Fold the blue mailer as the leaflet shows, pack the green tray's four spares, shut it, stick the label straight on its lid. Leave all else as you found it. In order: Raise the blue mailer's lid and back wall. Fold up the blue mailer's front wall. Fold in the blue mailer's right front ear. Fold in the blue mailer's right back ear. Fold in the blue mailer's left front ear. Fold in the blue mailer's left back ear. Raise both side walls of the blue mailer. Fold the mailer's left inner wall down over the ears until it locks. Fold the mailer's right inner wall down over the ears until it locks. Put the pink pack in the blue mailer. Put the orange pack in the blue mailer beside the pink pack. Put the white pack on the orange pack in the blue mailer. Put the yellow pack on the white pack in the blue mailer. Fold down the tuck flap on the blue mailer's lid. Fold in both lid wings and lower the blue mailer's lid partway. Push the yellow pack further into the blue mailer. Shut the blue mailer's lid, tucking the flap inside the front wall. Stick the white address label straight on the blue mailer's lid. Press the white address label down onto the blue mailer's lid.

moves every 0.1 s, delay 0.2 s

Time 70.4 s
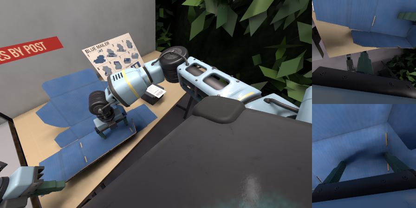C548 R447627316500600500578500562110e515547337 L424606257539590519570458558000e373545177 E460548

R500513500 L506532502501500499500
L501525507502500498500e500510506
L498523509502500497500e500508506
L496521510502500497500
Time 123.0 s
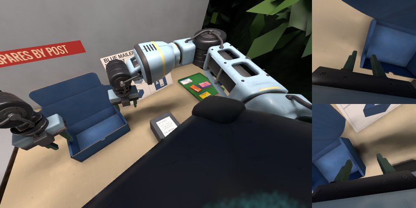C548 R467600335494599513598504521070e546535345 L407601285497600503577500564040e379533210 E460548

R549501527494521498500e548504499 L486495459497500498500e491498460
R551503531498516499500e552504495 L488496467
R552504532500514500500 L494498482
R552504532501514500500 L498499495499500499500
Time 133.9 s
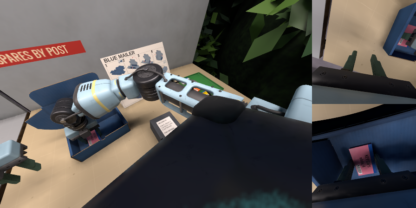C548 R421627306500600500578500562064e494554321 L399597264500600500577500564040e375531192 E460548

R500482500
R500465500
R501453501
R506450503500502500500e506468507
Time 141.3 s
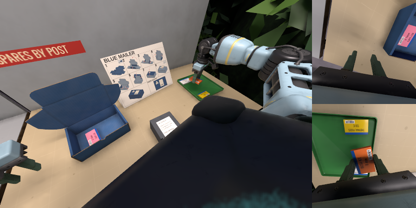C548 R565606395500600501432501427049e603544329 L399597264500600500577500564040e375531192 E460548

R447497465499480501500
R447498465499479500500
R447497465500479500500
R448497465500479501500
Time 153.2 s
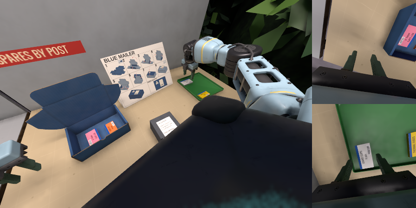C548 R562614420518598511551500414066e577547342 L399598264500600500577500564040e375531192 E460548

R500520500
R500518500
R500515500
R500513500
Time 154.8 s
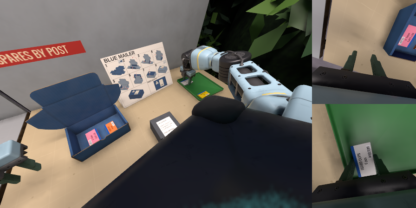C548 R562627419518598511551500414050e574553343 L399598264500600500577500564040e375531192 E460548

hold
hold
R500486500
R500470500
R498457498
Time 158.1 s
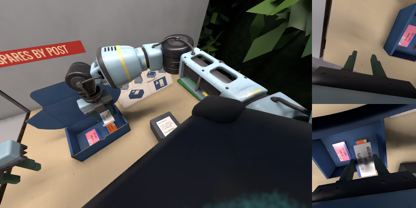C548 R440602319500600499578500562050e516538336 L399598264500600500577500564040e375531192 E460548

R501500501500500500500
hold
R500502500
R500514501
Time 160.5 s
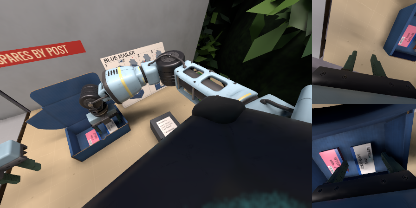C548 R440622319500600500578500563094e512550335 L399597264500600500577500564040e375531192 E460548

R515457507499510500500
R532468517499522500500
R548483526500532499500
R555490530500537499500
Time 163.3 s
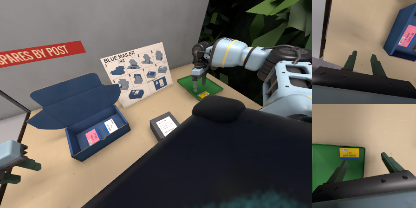C548 R572607378520594474426497432094e603544330 L399598264500600500577500564040e375531192 E460548

R519521509500506497500
R508516505501502499500
R502506502
hold
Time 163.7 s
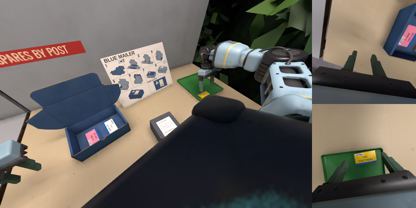C548 R584613383520593468417500445094e601545331 L399598264500600500577500564040e375531192 E460548

hold
hold
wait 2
R499501500
hold
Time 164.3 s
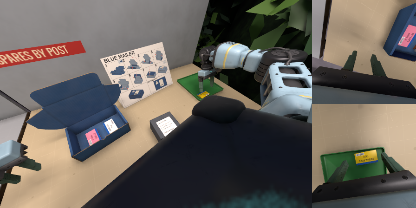C548 R584614383520593469417500445094e601546331 L399598264500600500577500564040e375531192 E460548

hold
hold
R499508499
R499516497499501500500e497500502
R499519497
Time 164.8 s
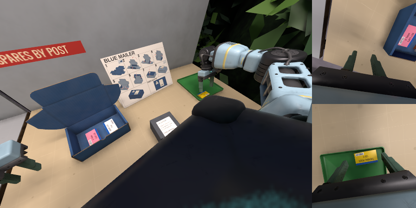C548 R584614383520593469417500445094e601546331 L399598264500600500577500564040e375531192 E460548

R499517500
R500515500
R500513500
R500511500501500500500
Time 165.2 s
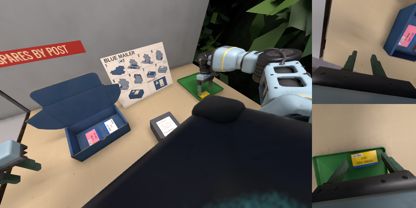C548 R584621382520593468416500446094e599546332 L399598264500600500577500564040e375531192 E460548

R500509500
R500506500
R500504500
R500503500
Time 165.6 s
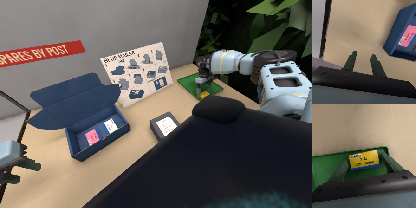C548 R584626382520593469416500446094e598548333 L399598264500600500577500564040e375531192 E460548

hold
hold
R500501500500500500479
R500499500
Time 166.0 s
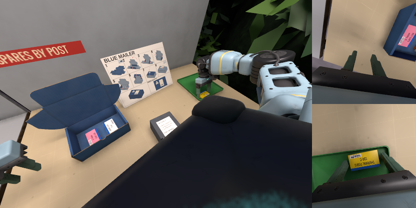C548 R584626383520593469416500446094e598548333 L399598264500600500577500564040e375531192 E460548

hold
hold
hold
R500500500500500500493
R500500500500500500504
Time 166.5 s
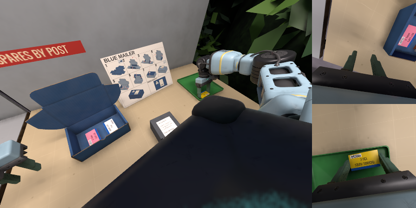C548 R584626382520593469416500446079e598548333 L399598264500600500577500564040e375531192 E460548

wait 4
R501499500
hold
hold
hold
R500486500
R499471499
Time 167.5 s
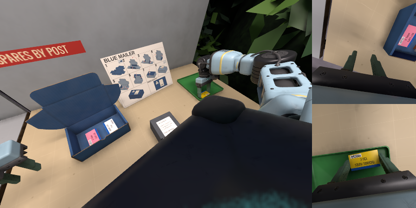C548 R584626382520593469416500446079e598548333 L399598264500600500577500564040e375531192 E460548

R497458499
R493454497499499500500
R477463491500492502500
R461479484501484504500
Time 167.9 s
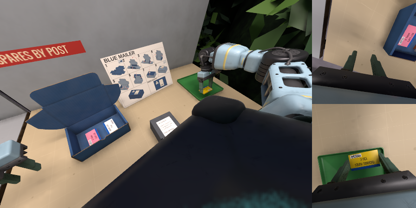C548 R583612382520593469416500445079e601546331 L399598264500600500577500564040e375531192 E460548

R448491479502480506500
R442496476502479507500e497494503
R440498475502478507500
R441497476502478507500
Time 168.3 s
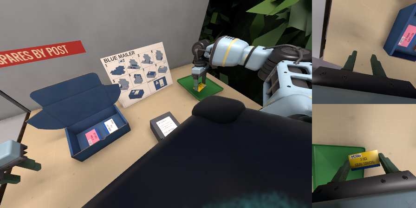C548 R565604375520595477432497427079e603544329 L399598264500600500577500564040e375531192 E460548

R441498475502478508500
R440499475502478508500
R439498476502479507500e472491515
R440498476502479507500e469490515
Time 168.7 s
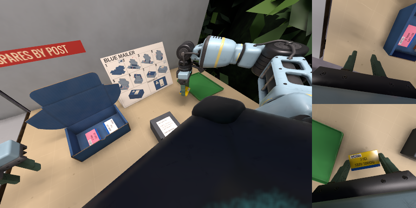C548 R540602365517598487460495409079e598541333 L399597264500600500577500564040e375531192 E460548

R440497475502478508500
R440498475502478508500
R440498476502478507500
R441498476502477507500e457494511
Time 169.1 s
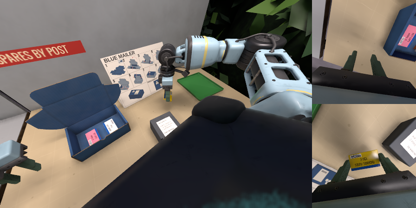C548 R514602355509599495492495400079e584538339 L399598264500600500577500564040e375531192 E460548

R448497478502472506500e461494508
R456497481501465505500e465495505
R466496484500457503500e472498503
R473497487500451501500e475499502
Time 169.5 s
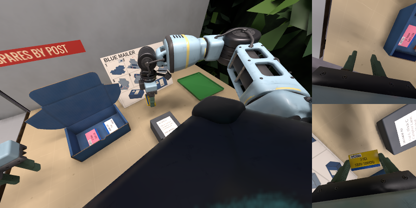C548 R490600345502600500531499405079e567535344 L400597264500600500577500564040e375531192 E460548

R476499488500448500500e476500501
R475497488500448501500e476499500
R471497484500449501500e472499499
R466501479500452500500e465502498
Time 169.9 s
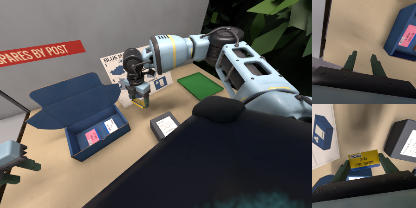C548 R476599339500600500591500459079e552535345 L399597264500600500577500564040e375531192 E460548

R457501473501456500500e454501494
R451503469501460500500e447502490
R450503468500462501500e449503487
R454504471500466501500
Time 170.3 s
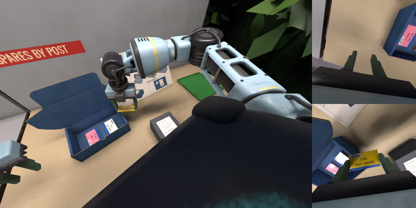C548 R461599329500600500598500518079e539535344 L399597264500600500577500564040e375531192 E460548

R459503480500475501500
R464505488500483500500
R478504495500491500500
hold
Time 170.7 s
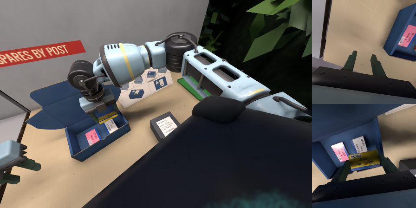C548 R442601319500600500581500558079e518537337 L399597264500600500577500564040e375531192 E460548

hold
hold
hold
hold
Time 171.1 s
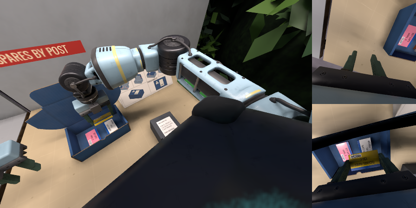C548 R438602318500600500578500562079e512538335 L399597264500600500577500564040e375531192 E460548

R500514500
R500528500
R500531500
R500523500
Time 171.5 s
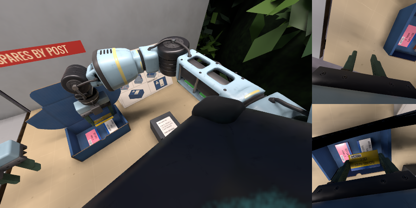C548 R438608318500600500578500562079e512541335 L399597264500600500577500564040e375531192 E460548

R500517500
R500514500
R500512500
R500511500
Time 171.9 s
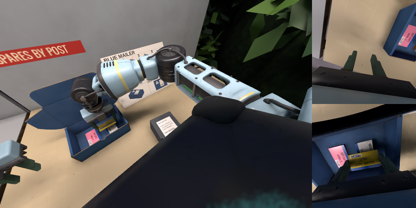C548 R438615318500600500578500562079e512545335 L399597264500600500577500564040e375531192 E460548

R500511500
R500511500
R500509500
hold
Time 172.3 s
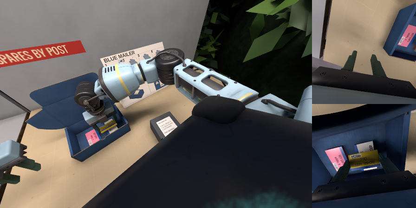C548 R438619319500600500578500562079e511548335 L399597264500600500577500564040e375531192 E460548

hold
hold
E502500
E518500
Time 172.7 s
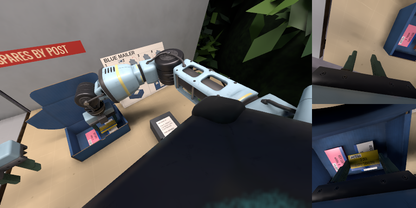C548 R438620318500600501579500562079e511548335 L399597264500600500577500564040e375531192 E460548

E547500
E581500
R501507500 E607500
E617500
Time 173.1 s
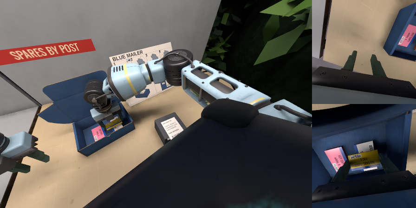C548 R453620327500600501587500549079e527548331 L406597279500600500586500551040e370531212 E469548

E608500
E582500
hold
hold
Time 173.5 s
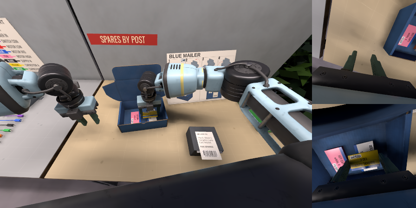C548 R497620337500600501600500509079e567548311 L435597313500600500599500512040e375531266 E493548

hold
hold
hold
hold
hold
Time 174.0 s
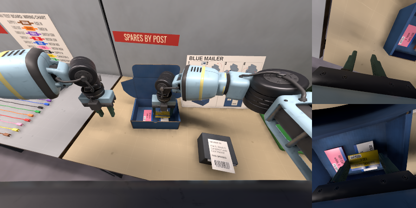C548 R509620337500600501600500497079e575548302 L445597320500600500600500500040e380531280 E500548

R501502499499500500511 L500500501500500500505
R501499499
R500496500
R500493500
R500483500e503488499
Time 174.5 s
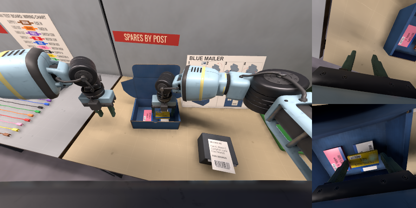C548 R509620336501600500600499497090e576548302 L444597320500600500600500500045e379531280 E500548

R502469500500501501500e505480499
R510459498499506503500
R522456494498512506500 L501499501
R536460490498518509500 L505487508502500500500
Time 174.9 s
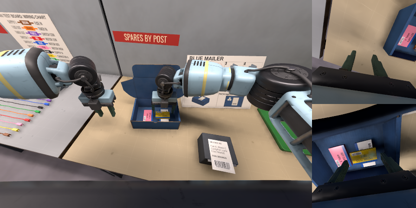C548 R510612336500600500600500497090e577543302 L445597320500600500600500500045e380531280 E500548

R544467488497523511500 L510473516505500500500
R546470491495527514500 L513464521506501500500
R544471496492529516500 L513461522506501500500
R540472503488532519500e547504468 L514456526507501500500
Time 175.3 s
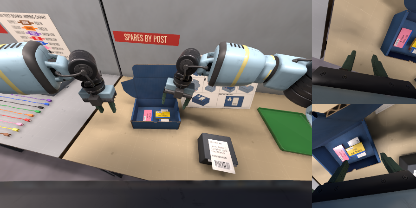C548 R524595332487599500595512472090e597536295 L447591323500600503600500500045e381529281 E500548

R535474510485535523500e539506469 L517452528508501500500e522476507
R531475516484535524500 L521453529508501500500
R526476521483534525500 L526457528508501500500
R514480530480530526500 L533465528507500500500
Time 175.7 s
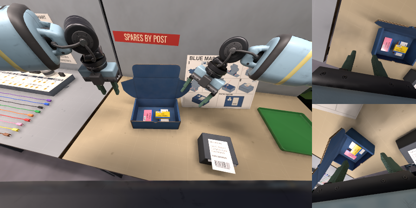C548 R542581334455589498559528424090e621539278 L454570335501599515600500498045e391518285 E500548

R500483539480524527500 L540471527506500500500
R488491540482519525500 L546477526505500500500
R480499534486515520500 L549480526505500500500e552488513
R473508520492508512500 L551481525505500500500e556489510
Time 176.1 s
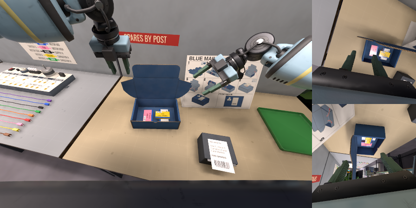C548 R547573345427568500517519403090e622544278 L467556346501597523600500498045e403513290 E500548

R469516507 L551482523505500500500
R466520501e487505510 L548490516
R468520501 L545499510502500500500
R481512500 L542505506
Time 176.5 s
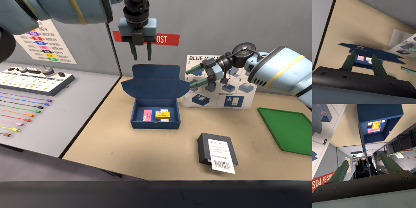C548 R537576355415553503501506400090e615550284 L488548356501596529600500498045e427509294 E500548

R493505499 L538506504
R500500500 L523504502
hold
L499500501
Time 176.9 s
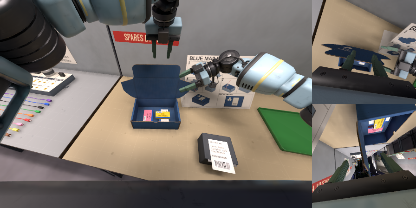C548 R528581355415553503501507400090e611552286 L508549359500595530600500498045e450512295 E500548

hold
R500501499500500500460 L501501500
R497503498500501500460 L504502499
R492505497500502500460 L507504499
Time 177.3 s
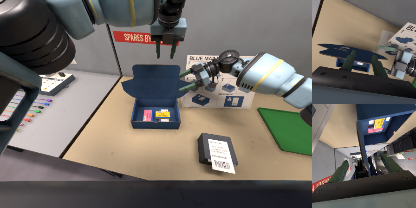C548 R528581355415553503501507400090e612552286 L509549359501595530600500498045e450512295 E500548

R491505497500501500460 L507505500
R494504499500500500460 L507506500
R497502500500500500461 L505506499
L504508499
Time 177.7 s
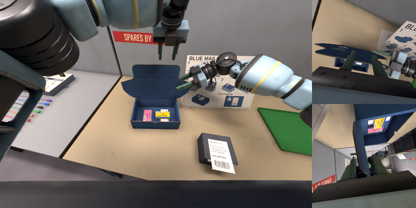C548 R525583354415553504500507400039e611552286 L511550359501595531600500498045e452513295 E500548

L502509499
L501509499
L500509499
L500509498
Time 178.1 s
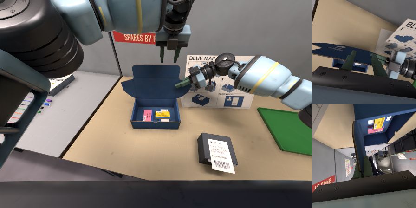C548 R525584354415553504499507400002e611553286 L513554359501595530600500498045e453514295 E500548

L499506492
L499502485
L500501481
L500503480499500500500
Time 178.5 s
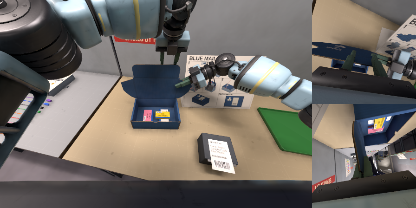C548 R525584354415553504499507400002e611553286 L513557357501595531600500498045e450515296 E500548

R501500501 L500507478
L500512477
L500519478500500500500
L500525481501500500500
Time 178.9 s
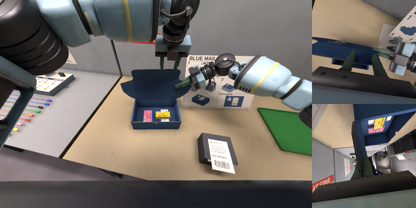C548 R524584354415553504501509400002e611553286 L512559349501595531600500499045e444513296 E500548

L500530487502501500500
L500531493502501501500e497507503
L500530499502501501500e499508503
L500526504502500501500e501509503
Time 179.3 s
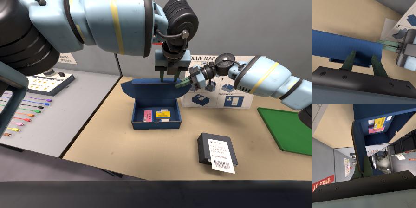C548 R525584354415553504500508400002e611553287 L513567342501594534600499499045e439514297 E500548

L500521506501500500500
L500516506501500500500
L500510505
L500506502
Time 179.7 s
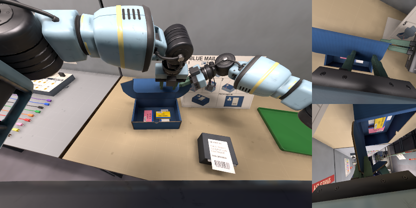C548 R525584354415553504500508400002e611553287 L513577342501593537600500498045e440517298 E500548

L500500498499500500500
L500493495498500500500
L500484494497500500500
L499475495497500500500
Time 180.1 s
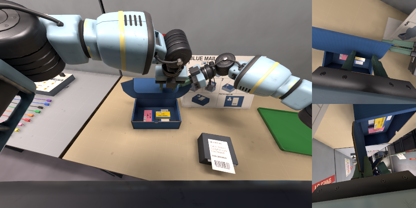C548 R525584354415553504500507400002e611553286 L513579343500593538600500498045e440518298 E500548

L497468500497500500500
L496466505497500500500
L497478506498500500500
L499492502
